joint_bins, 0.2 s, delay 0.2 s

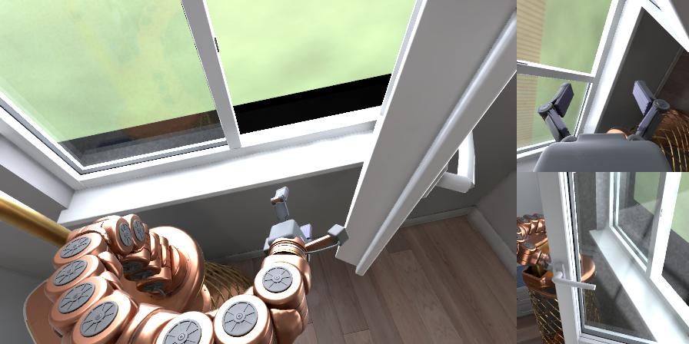R joints 36 1 33 15 -4 32 -21, 340 -351 327, 80 41 -43, -10 -61 -78, 96. Torso joints 624. Camera 115 -499 819, 42 45 -79, 60 -79 -13

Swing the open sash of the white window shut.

124 136 131 118 159 134 135 255 129
